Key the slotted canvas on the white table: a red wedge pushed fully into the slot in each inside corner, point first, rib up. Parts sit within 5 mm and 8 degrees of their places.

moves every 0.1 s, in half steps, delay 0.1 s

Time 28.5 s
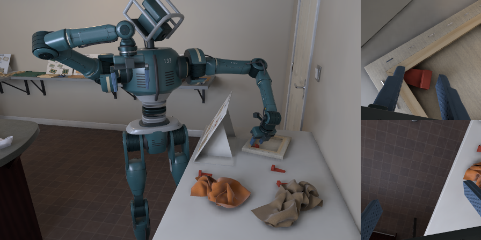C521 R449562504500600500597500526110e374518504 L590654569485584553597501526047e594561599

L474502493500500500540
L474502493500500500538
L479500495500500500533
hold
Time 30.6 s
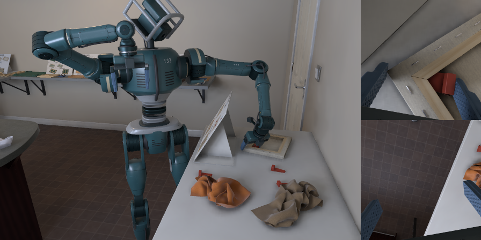C521 R449562504500600500597500526110e374518504 L583659568485584553597501526085e594563595

hold
L500500500500500500507
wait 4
L500500500500500500510
L500500500501500502509
hold
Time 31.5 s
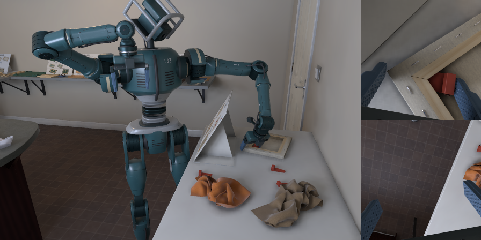C521 R449562504500600500597500526110e374518504 L583659568485584553597501526095e594563595

hold
R510504502500500500460 L500492500
R529512503500500500460 L500478500
R553534506500514500460 L502462499
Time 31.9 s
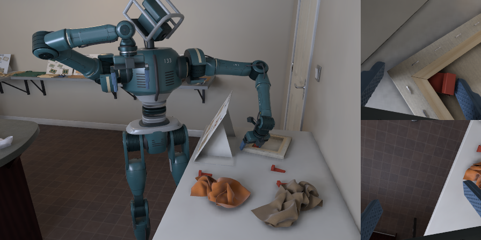C521 R450562504500600500597500526105e375518504 L583659568485583553597501526094e594563595

R574560509500542500460 L502448499
R580578510500566500460e578490480 L502448490500500500460
R574582509499580498460e576488485 L503462471500500500460
R566578506499586498467e571490490 L508476442495502498460
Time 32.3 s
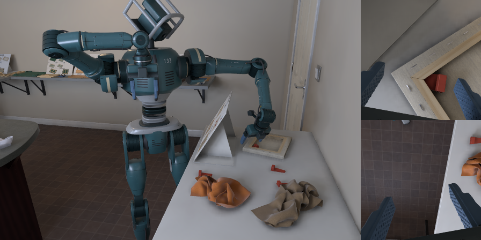C521 R465575506500600500600500493064e392516499 L584648566485584553597501526088e594561599

R559574505499590498500 L514480409487506498460
R555572505499592498500 L516484388479508495462e500498439
R553568506499590498500 L516488379474510493500e497496438
R548564506499590498500 L517492376469510493500e496494444
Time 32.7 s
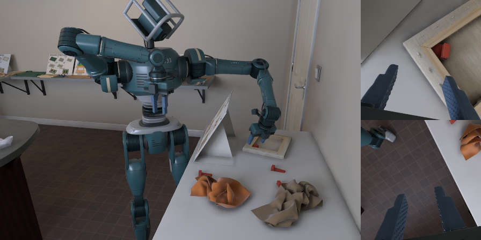C521 R477590507500600500575500434036e407515498 L587644547489589544598501522052e594560588

R546560506499590498500 L518498378468512494500
R546558506499590498500 L518500378465512493500
R546558506499590498500e568502510 L517504376465512493500
R543558505500590500500e568502514 L517508376466512495500
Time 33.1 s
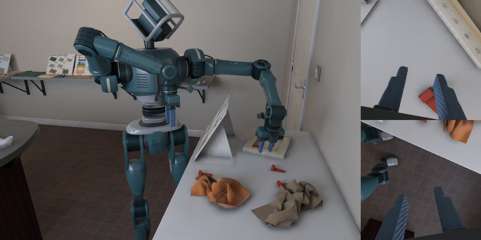C521 R487603509500600500521500402036e421516499 L590643521496597523599501513036e593560576

R540554504500590500500e566506515 L517514376469512496500
R541554506499590498500e565510516 L515518386474508498500
R543554505499590498500e564512519 L514520400481506499500
R542556503499590498500e563522517 L510522425488504499500
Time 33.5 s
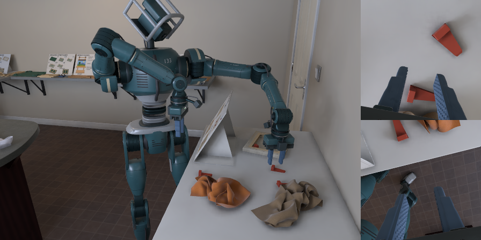C521 R496615510500600500458500409036e436518503 L593646497499600503600501506036e588564563

R540556504499590498500e547544500 L506518452495502498500
R541556506499588498500e532568483 L503512476
R541556506500588500500e526584477 L502506490
R541558506500590500500e523592479
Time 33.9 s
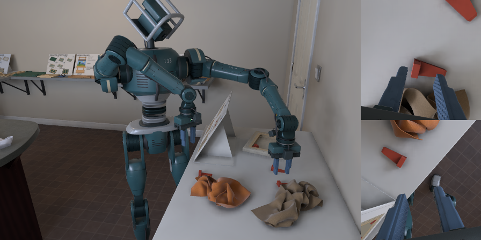C521 R505627511500600500412500453036e444531501 L595649487500600500600500505036e584566557

R540564504499590498500e523602484
R536572504497576499500e518602491
R529578503499552498500e517600498
R519570501499528498500e510586502 Le500502500
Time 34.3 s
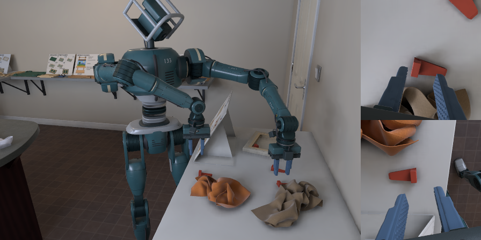C521 R513641512500600500400500509036e448552499 L595649487500600500600500505036e585567557

R509552500e504558503
R503528501e501530502
R500512500e500514500
hold
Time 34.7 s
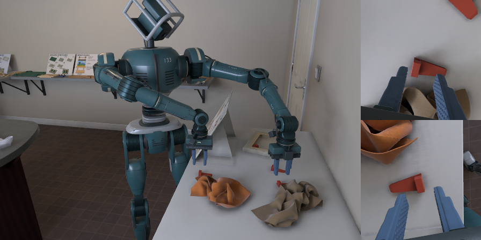C521 R514650512500600500401500517036e448561499 L595649488500600500600500505036e584567557

hold
hold
R502508499 L496506497
R504516498e501526502 L494514492
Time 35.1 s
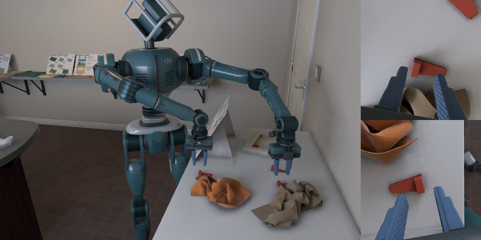C521 R514650512500600500401500516036e448561499 L595649487500600500600500505036e584567557

R504528500e497540504 L494528489
R502536499501500502500 L494536489
R502538499 L497538495
R502534499 L499534498
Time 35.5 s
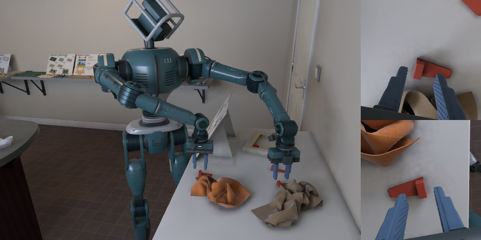C521 R515656512499600500401499516036e449568501 L593655486499600500600501505036e581571553

R500520500 L500522500
R498510501500500500464e496516500 L499508498499500498464
R500504500 L500504500
R500506500 L501506502
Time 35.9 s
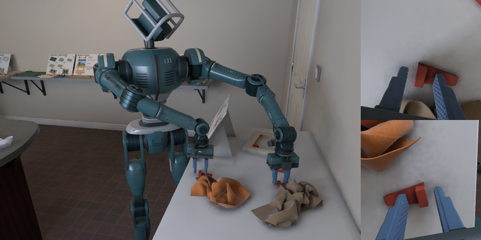C521 R515660512499600500401499516027e449571501 L593659485500600500600500505026e581572552

hold
hold
hold
R500500500
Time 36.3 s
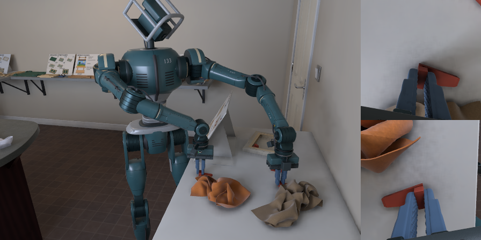C521 R515661512499600500401499516011e449572501 L593660485500600500600500505011e581573552

R500494500 L500494500
R500484500 L500484500
R500466500 L499468498
R500454500 L499456498
R501454497 L500452500
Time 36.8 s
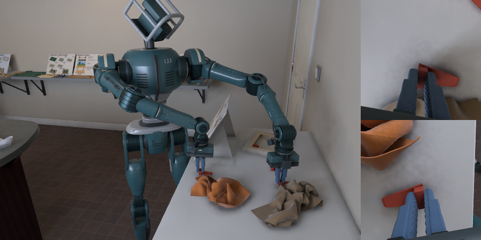C521 R515656512500600500401500516011e448568500 L593655485500600500600500505011e582570554

R502462499 L502460499
R500478500500500500500 L500476500
R500490500
hold
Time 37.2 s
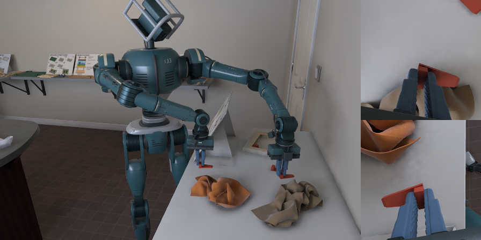C521 R515649512500600500401500516011e447564499 L593648485500600500600500505011e584567555

hold
L506496520501500502507
L511488544
L521482575500498500500e538472573
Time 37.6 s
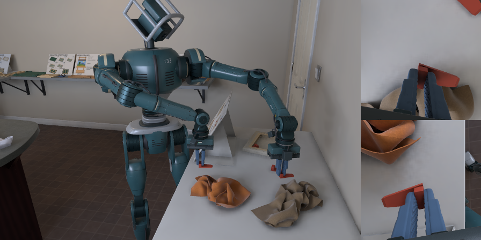C521 R515649512500600500401500516011e447564499 L594648488500600500600500505011e586566560

L527480599500496500500
L530484613501494502500
L530488618501494502500
L530492618501492502500
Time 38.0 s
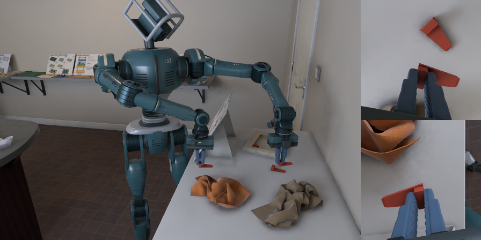C521 R515649512500600500401500516011e447564499 L599644509500600500600500508011e594561581

L530494615502492499500
L530496615502492499500
L530500618501490502500
L530502618501490502500
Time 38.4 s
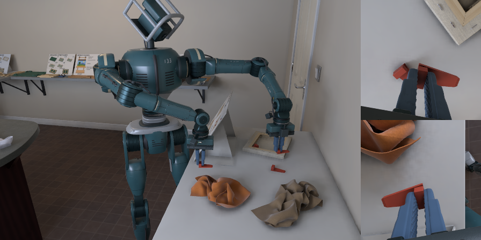C521 R515649512500600500401500516011e447564499 L606643533500600500599500514011e594558604

L531504617501492502500
L530508615502492499500
L530512615502492499500
L529516616500492500500e470490577
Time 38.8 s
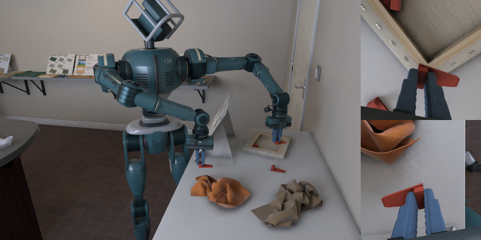C521 R515649512500600500401500516011e447564499 L611644554500600500598500519011e591556618

L530520613501494502500e470494568
L525524600500496500500e472496555
R500500500 L521528584
L515524560502498499500
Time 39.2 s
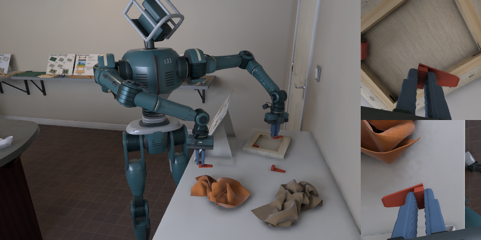C521 R515649512500600500401500516011e447564499 L617649579499600500597500524011e584554634

L510516536
L505508513
hold
L500500500
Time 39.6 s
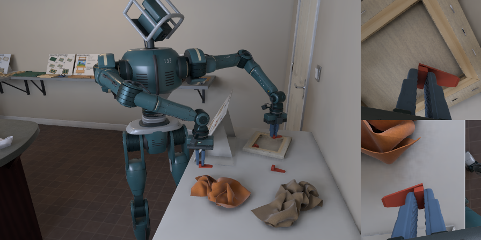C521 R515649512500600500401500516011e447564499 L619652586500600501597500525011e583554635

hold
L500502500498500501509
L500518500497498499500
L500534500497496499500
L498536501499498498509
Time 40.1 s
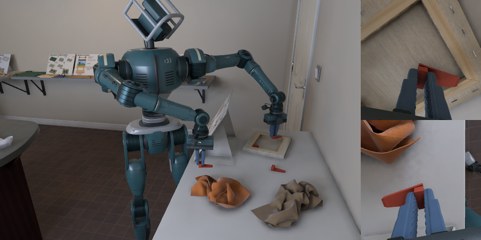C521 R515649512500600500401500516011e447564499 L619655586500600500597500525011e584554633

L501530502499500498509
L500524500
L500520500500500500509
L500512500500500500509
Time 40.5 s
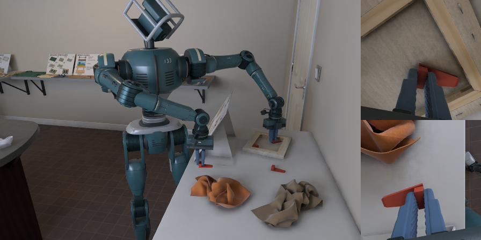C521 R515649512500600500401500516011e447564499 L619660586501600499597500526012e586555630

L500508500501500502509
hold
hold
L501498502
L504490503
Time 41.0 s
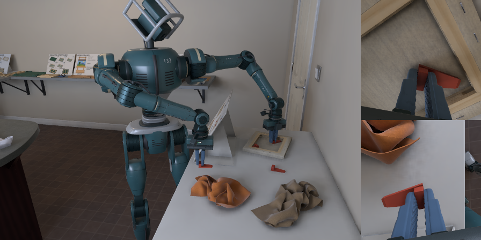C521 R515649512500600500401500516011e447565499 L619661586500600499597500526012e586555630

L508490503
L510494502
L507498501
hold
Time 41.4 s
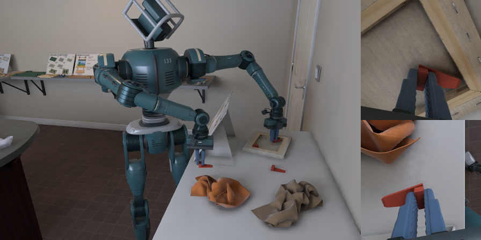C521 R515649512500600500401500516011e447564499 L621660586500600499597500526012e585555631

hold
hold
L503500501
L505500502
L510500502
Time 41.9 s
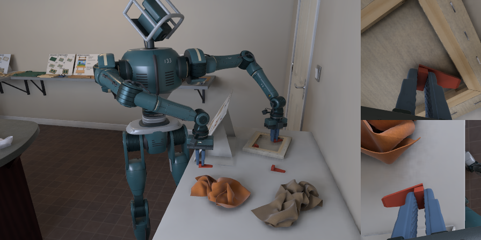C521 R515649512500600500401500516011e447564499 L621659586500600499597500526012e585555630

L513500504
L518500504e502506499
L521500505e502506499
L522500507e504504495
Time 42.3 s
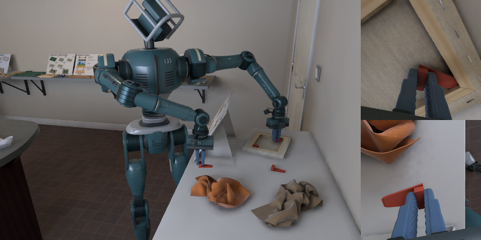C521 R515649512500600500401500516011e447565499 L624659587500600499597500526012e586555630

L522500507e501502493
hold
L504500500
hold
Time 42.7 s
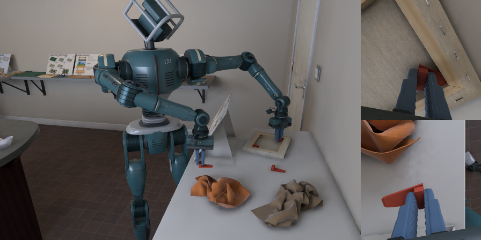C521 R515649512500600500401500516011e447565499 L628659588500600499597500526012e586556629

hold
L500500500499500498510
L500500500500500500507
hold
L500500500500500500500
